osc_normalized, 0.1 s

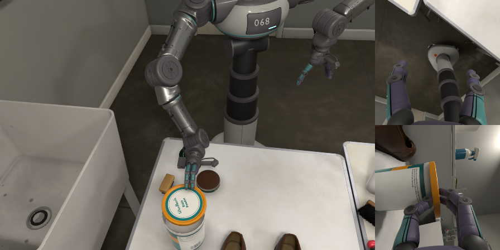R 466 -350 132, 92 -37 9, -8 3 100, 0, tips 0 -5 95, 8 6 96, -8 6 97. L 276 97 220, 0 0 -100, 0 -100 0, 83, tips 0 50 96, 8 -49 97, -8 -49 97. Camera 868 -416 766, -69 13 -71, 27 96 -8

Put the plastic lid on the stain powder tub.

[0.003, 0.001, -0.003, 0.000, 0.000, 0.000, 1.00, 0.000, 0.000, 0.000, 0.000, 0.000, 0.000, 0.000, 0.000, 0.000, 0.000, 0.000, 0.000, 0.000, 0.000, 0.000, -1.00, 0.000, 0.000, 0.000, 0.000, 0.000, 0.000, 0.000, 0.000, 0.000]
